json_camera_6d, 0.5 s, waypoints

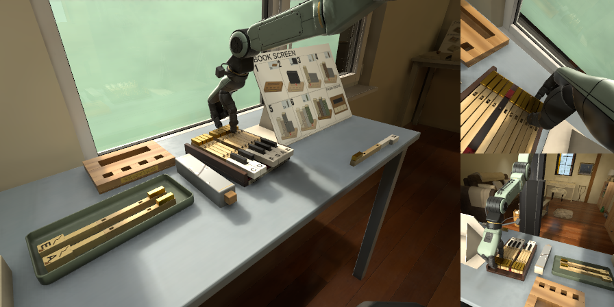R -13 -84 824, 18 93 32, -66 -12 74, 23, tips 19 26 149, 21 81 150, 8 54 75, -13 45 71. Base. Camera 373, -3 -88 -47
{"arm": {"position": [-0.013, -0.084, 0.824], "rotation": [-0.729, 0.341, -0.593, -0.660, -0.123, 0.741], "gripper": 0.023, "thumb": [0.019, 0.026, 0.149], "index": [0.021, 0.081, 0.150], "middle": [0.008, 0.054, 0.075], "ring": [-0.013, 0.045, 0.071]}, "base": [0.000, 0.000, 0.000]}

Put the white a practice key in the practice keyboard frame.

{"arm": {"position": [-0.012, -0.084, 0.824], "rotation": [-0.729, 0.341, -0.593, -0.660, -0.123, 0.741], "gripper": 0.032, "thumb": [0.020, 0.021, 0.148], "index": [0.020, 0.088, 0.150], "middle": [0.008, 0.053, 0.082], "ring": [-0.013, 0.046, 0.076]}, "base": [0.000, 0.000, 0.000]}
